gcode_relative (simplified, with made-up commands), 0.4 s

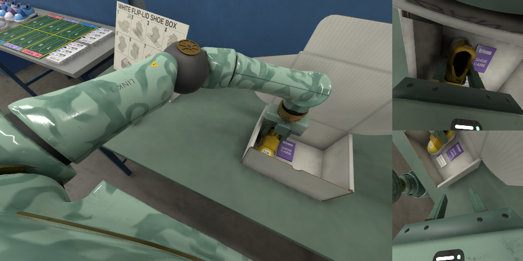R 478 -339 226, 2 37 -93, 92 -37 -13, 52. L 525 -84 54, 0 -1 -100, -6 -100 1, 44. Base. Head 25 55. Camera 156 30 502, 52 24 -82, 42 -91 0

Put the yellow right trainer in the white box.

T2 G91 G1 X-0.4 Y-0.1 Z-0.2 A0.0 B0.0 C0.0 S60.3
